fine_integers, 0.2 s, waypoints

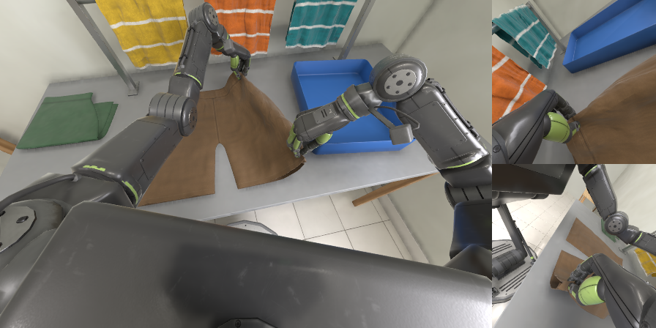R 347 -95 129, -2 0 -100, -24 97 0, 0, tips 16 47 121, 21 58 126, 5 55 125, -13 51 122, -28 52 109. L 685 138 86, 0 1 -100, -67 74 1, 0, tips 14 -43 122, 16 -58 125, 4 -57 126, -13 -51 121, -27 -52 109. Base. Head 10 62. Camera 87 10 507, 46 8 -88, 17 -98 0
34653,-9521,12921,3734,-31009,7,0,1592,4674,12135,2125,5766,12602,494,5520,12488,-1304,5085,12209,-2788,5206,10922,68535,13826,8585,11330,-29280,-114,0,1439,-4292,12226,1635,-5766,12541,355,-5734,12552,-1267,-5076,12135,-2712,-5234,10933,0,0,0,1746,10811

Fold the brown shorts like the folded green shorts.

33928,-7744,15689,3722,-31001,-10,0,1936,7351,10596,1958,3524,11578,508,4526,11985,-1279,5086,12158,-2780,5202,10922,68240,14425,9655,11307,-29275,-123,0,1934,-7244,10592,2014,-3639,11640,458,-4564,12027,-1259,-5074,12159,-2701,-5231,10933,-3,0,-1,1744,10809
